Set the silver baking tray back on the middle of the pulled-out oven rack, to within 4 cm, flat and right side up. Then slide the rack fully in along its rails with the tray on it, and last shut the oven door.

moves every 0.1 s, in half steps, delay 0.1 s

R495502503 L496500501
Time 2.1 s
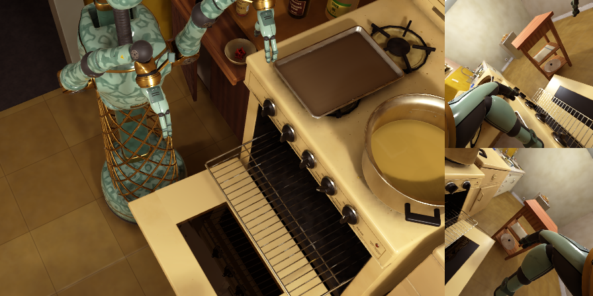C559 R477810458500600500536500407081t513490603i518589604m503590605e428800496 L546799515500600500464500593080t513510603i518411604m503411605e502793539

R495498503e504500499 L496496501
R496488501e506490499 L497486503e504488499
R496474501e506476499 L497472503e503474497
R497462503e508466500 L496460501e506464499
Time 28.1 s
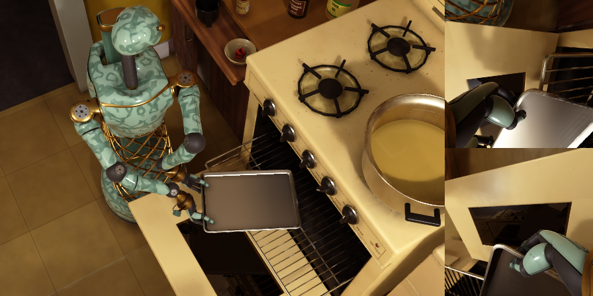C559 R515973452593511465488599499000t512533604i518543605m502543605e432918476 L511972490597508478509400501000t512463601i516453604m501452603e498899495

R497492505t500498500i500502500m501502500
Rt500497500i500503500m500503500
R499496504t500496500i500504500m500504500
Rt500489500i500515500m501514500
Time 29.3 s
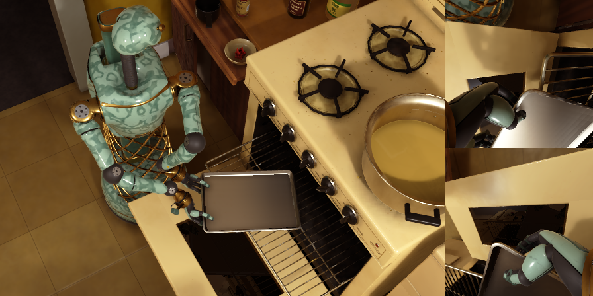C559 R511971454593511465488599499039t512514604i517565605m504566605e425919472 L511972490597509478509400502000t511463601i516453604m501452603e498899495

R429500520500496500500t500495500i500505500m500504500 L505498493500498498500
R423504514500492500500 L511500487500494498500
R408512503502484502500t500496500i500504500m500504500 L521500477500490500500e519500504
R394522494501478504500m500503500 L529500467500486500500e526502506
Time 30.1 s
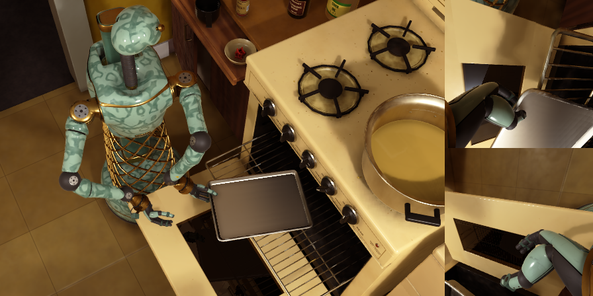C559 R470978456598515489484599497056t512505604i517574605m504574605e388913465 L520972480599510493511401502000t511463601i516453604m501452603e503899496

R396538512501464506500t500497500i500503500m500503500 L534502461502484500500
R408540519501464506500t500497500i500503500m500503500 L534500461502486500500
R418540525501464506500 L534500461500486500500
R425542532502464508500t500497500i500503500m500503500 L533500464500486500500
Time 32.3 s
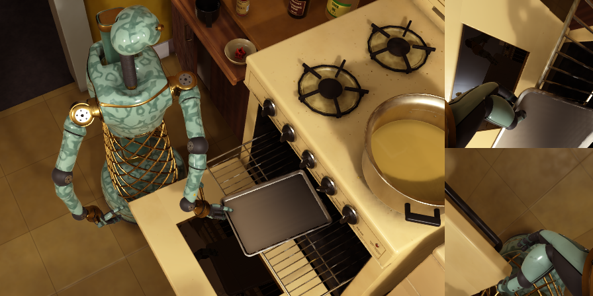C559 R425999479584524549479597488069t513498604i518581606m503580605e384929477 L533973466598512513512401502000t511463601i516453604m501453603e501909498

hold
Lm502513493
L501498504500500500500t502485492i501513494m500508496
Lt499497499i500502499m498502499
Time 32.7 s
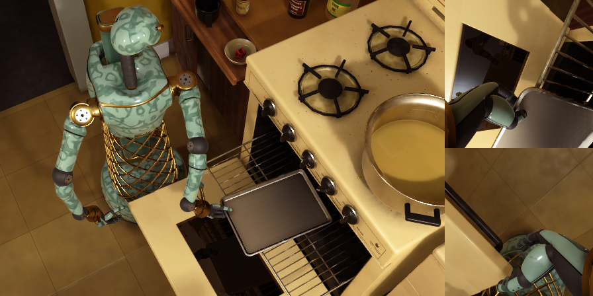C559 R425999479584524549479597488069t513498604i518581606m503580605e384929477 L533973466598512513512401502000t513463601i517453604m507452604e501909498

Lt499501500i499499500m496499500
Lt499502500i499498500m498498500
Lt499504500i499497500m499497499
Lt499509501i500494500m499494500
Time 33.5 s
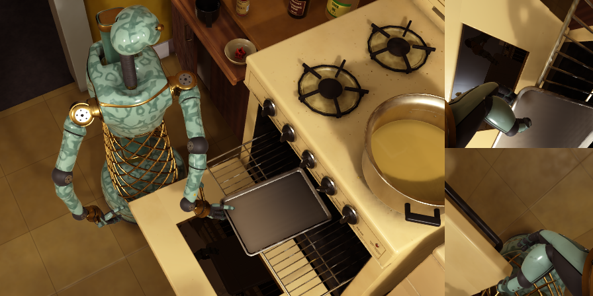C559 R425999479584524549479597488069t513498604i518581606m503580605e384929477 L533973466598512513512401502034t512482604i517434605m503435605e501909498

Lt501503500
Lm500501500
hold
Lt500501500
L497498503500504502500t500504500i500497500m500497500
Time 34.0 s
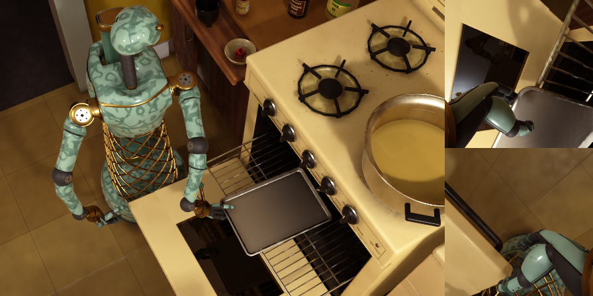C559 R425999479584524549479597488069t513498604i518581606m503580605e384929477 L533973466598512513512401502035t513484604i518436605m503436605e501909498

L487498499499512506500
L476496495500520510500t500507500i500494500m500494500
L470496493501526512500i500495500m500495500e514474499
L467496491499528515500t500506500i500495500m500495500
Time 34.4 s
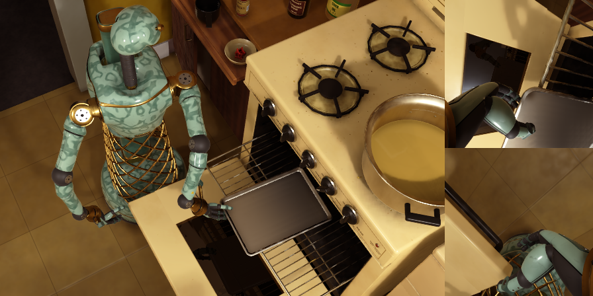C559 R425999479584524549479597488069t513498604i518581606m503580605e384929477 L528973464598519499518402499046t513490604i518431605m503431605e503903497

L468494487500530516500t500506500i500494500m500494500
L479488478502526518500t500505500
L502478465502516518500t500504500i500496500m500496500
L520472454503506520500
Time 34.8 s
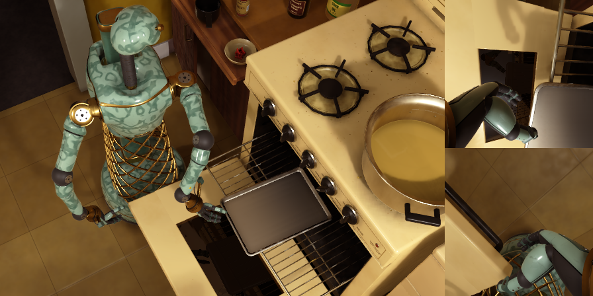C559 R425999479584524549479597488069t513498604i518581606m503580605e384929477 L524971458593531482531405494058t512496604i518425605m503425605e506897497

L529468448503502520500
L534470451504502518500
L539474462504500516500
L543482482503500512500
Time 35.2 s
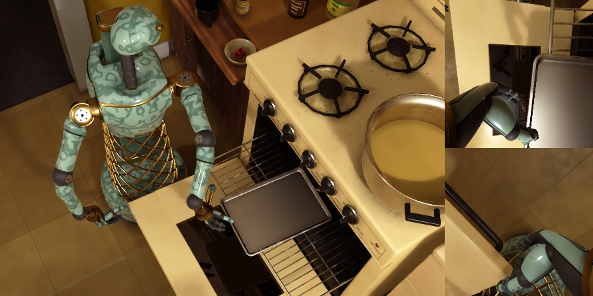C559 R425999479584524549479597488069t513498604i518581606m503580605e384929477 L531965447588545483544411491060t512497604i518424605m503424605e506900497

L546490504
L548496520
L549498526
L549500526
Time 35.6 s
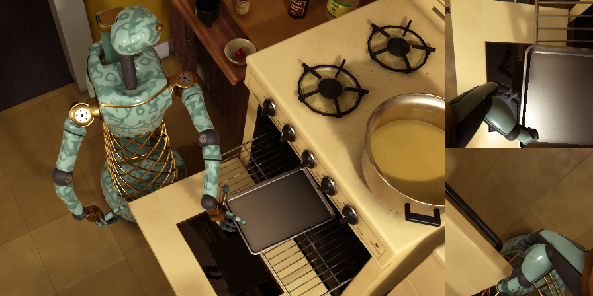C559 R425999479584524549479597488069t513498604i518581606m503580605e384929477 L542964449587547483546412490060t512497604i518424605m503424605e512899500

L549498526
L547500526e531502520
L547500526e529506520
L547500526
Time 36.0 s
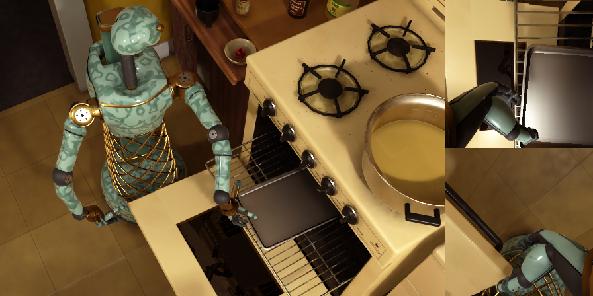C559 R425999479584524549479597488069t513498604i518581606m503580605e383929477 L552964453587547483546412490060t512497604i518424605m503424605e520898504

L547498524i500501500
L549498524
L549500524
L542500523
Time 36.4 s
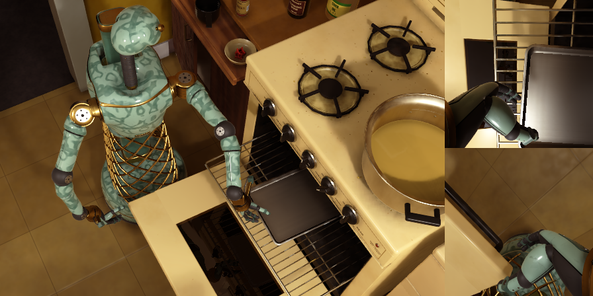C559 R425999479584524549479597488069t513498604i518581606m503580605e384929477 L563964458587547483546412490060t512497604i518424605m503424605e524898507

L533498519
L524498515
hold
hold
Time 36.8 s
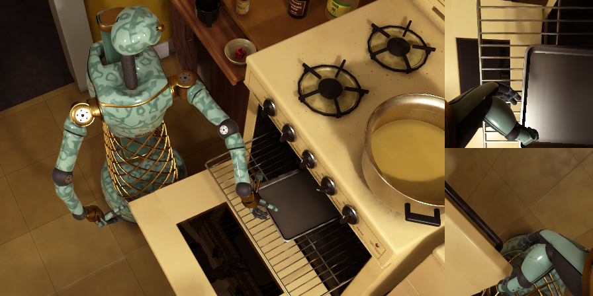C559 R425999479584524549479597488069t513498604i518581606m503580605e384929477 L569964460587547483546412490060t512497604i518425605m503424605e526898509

hold
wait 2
L497500503
L495500503
hold
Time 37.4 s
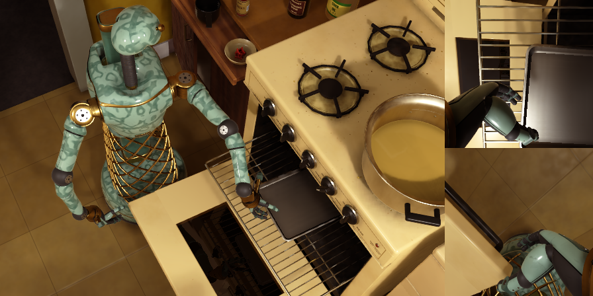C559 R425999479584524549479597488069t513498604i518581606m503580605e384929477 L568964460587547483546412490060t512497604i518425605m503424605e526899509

hold
L488498501
L472498494498498500500
L452498488500496500500
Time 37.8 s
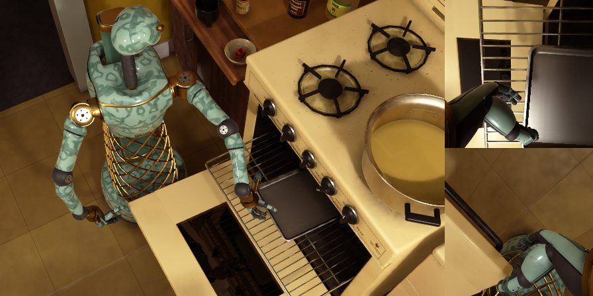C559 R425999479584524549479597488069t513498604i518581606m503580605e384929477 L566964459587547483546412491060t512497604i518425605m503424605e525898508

L437498486500496500500
L432496483500496500500
L432498483500494502500
L433498485500494502500e468512479
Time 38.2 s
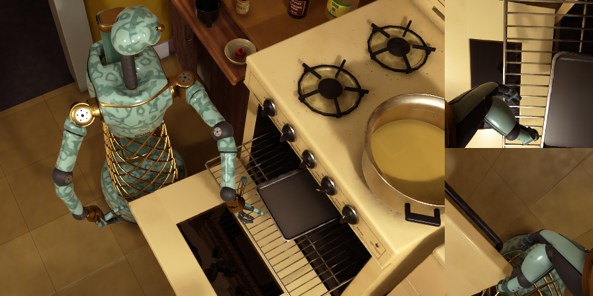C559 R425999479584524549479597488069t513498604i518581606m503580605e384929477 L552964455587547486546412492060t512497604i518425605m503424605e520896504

L435500486500496500500
L447510500499498494500
L460518513498498490500
L478518521497500488500
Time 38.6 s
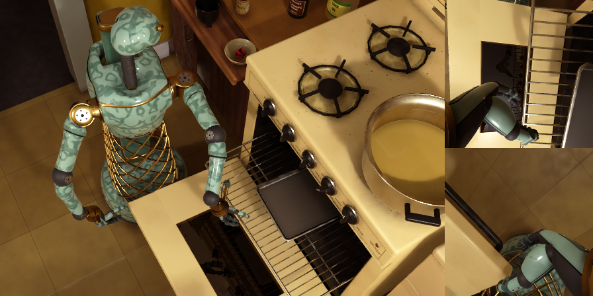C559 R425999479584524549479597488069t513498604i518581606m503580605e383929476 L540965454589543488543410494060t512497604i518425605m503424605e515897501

L494516526498500490500
L513510528498500492500
L531504526
L537500526500500498500
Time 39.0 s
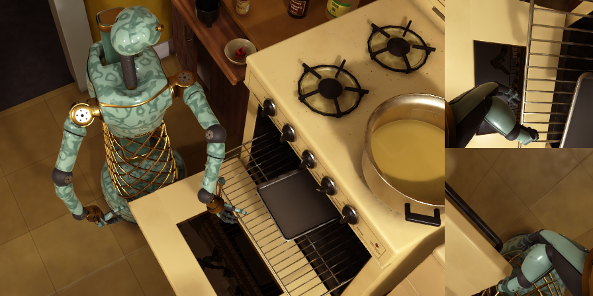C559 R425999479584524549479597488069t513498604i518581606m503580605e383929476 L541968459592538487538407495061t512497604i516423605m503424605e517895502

L546500530501498496500
L564502538501498494500i502503501
L577502548501500494500e540496530
L584502552501500494500i503504501e543500535
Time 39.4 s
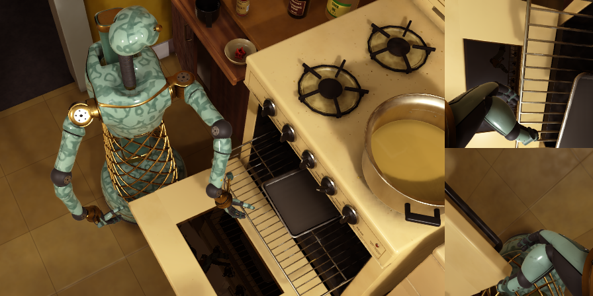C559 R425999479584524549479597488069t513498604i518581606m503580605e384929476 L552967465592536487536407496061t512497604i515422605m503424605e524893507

L586502552503500493500i503505501e539502534
L586502552502500491500i505505501
L583502551
L585502550502500491500i504505501
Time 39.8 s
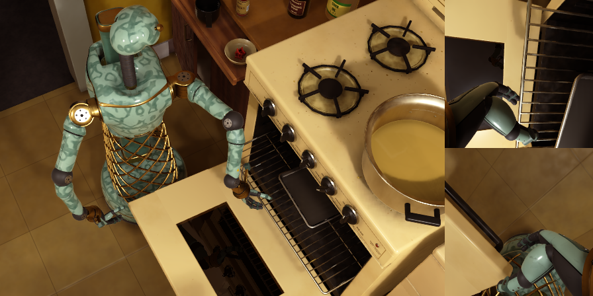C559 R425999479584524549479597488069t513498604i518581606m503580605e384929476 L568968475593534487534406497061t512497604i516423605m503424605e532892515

L586500552i504505501
L586500554500500492500i504505501
L586500552e522516534
L581500549503500493500i504505500e517520529
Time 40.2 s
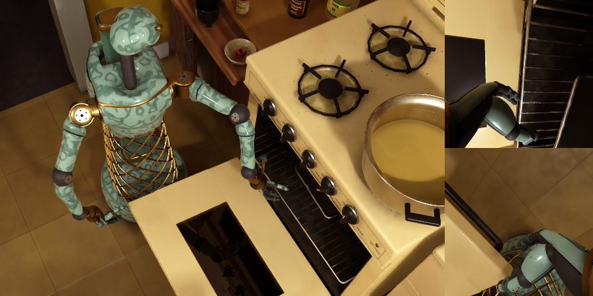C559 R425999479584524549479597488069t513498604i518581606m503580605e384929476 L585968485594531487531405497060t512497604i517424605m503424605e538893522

L572500545503498493500e512522524
L556500537e506516515
L542498529i503504501
L532498523503500495500
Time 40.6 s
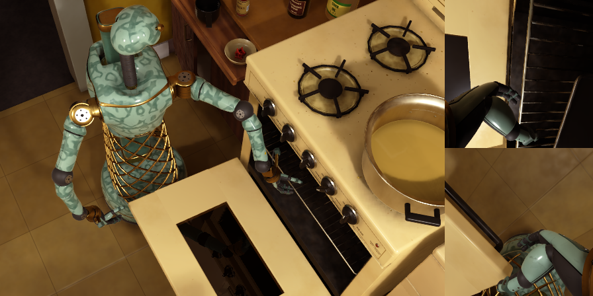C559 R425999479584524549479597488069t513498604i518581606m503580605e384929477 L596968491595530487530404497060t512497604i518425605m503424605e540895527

L532498521
L530500522501500496500
L525500521
L522500517
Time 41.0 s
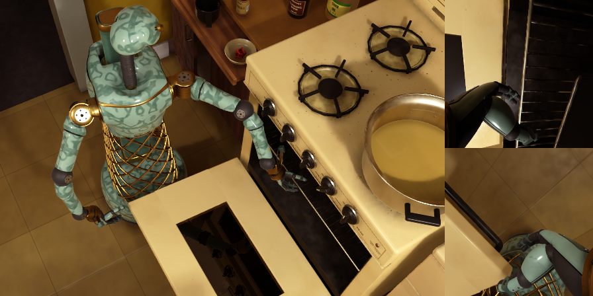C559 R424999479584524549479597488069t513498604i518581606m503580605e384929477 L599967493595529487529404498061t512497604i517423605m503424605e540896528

hold
Li505507501
Li505508501
R505498503 L518502514
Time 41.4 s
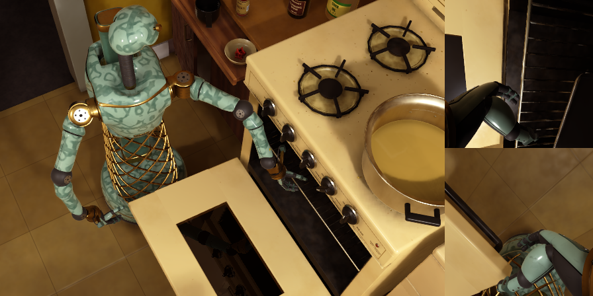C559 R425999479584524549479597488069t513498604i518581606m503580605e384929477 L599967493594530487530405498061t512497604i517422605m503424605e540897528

R512498507 L509500510i505508501
R520500516 L493498504505498495500i505508501
R530502522 L470496493505496497500i505508501
R534504525 L447492481504496499500
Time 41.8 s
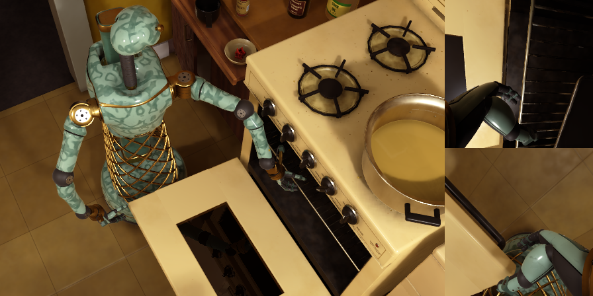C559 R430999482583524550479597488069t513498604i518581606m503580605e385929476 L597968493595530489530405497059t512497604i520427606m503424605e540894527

R535504527 L432488472502496502500i501503500
R532502526 L427490469500496502500i497496500e487488478
R527492521 L428490471501496504500i496494499
R520480516 L429488477501494504500
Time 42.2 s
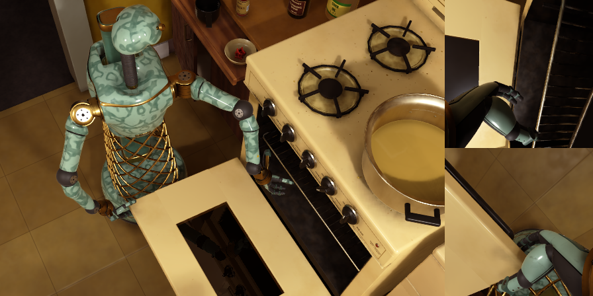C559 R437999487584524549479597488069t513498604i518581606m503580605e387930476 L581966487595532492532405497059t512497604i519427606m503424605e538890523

R512468509502500498500 L431486485501494504500
R510458506 L432484491501494506500
R512446508503498495500i500492502 L432480497499492506500
R512432508503498493500i500486503m500493500 L433478503499492506500e491486490
